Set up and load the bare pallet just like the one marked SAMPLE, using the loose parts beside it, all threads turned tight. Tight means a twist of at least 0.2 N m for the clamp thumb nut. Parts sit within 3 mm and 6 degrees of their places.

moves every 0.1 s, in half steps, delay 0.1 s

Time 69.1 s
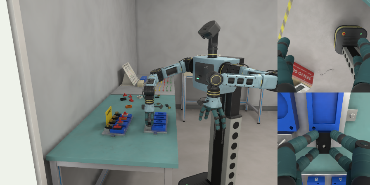C515 R514641592499600499489499401018t519484630i519518631m481517631r481483631e533575666 L588605503500600500462500593112t519566631i519434631m481434631r481566631e665556504

R502506502
hold
hold
Rt500512495i500478490m500478490r500521491
Rt500504499i500492498m500492498r500507498
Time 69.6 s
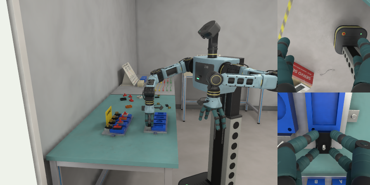C515 R514643592499600499489499401018t519484630i519518631m481518631r481483631e534575666 L588605503500600500462500593112t519566631i519434631m481434631r481566631e665556504

Rt500499500i500501500m500501500r500499500
Rt500497500i500503500m500503500r500497500
Rt500496500i500505500m500505500r500495500
hold
Ri500501500m500502500
Rt500498500
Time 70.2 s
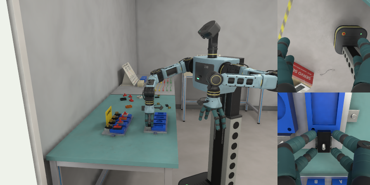C515 R514643592499600499489499401028t519479631i519523631m481523631r481478631e534575666 L588605503500600500462500593112t519566631i519434631m481434631r481566631e665556504

Rt500498500m500501500r500499500
Rt500498500i500501500
Ri500501500
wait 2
R501486504t500497500i500502500m500502500r500497500
R502470511500504500500
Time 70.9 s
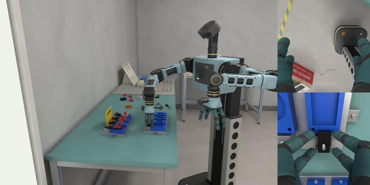C515 R514643592499600499489499401031t519477631i519524631m481524631r481477631e534575666 L588605503500600500462500593112t519566631i519434631m481434631r481566631e665556504

R503450529500516500500m500502500
R504438554500530498500
R506444589500552498500e488474587
R506460621500570498500
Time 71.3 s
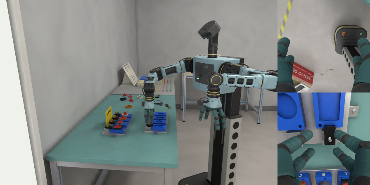C515 R515635596499600498479498402035t519474631i519525631m481526631r481474631e532573670 L588606502500600500462500593112t519566631i519434631m481434631r481566631e665556504

R508480646502584498500
R509492658502594498500
R510498667502598498500
R510498669502600498500
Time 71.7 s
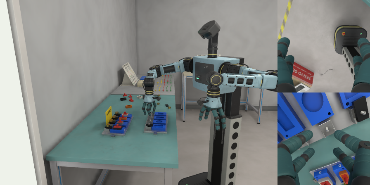C515 R515632622499600499433498426035t519474631i519526631m481526631r481474631e534570697 L588605503500600500462500593112t519566631i519434631m481434631r481566631e665556504

R509500671502600498500
R510500669502602498500e572470637
R512500669502602498500
R512500669500602498500
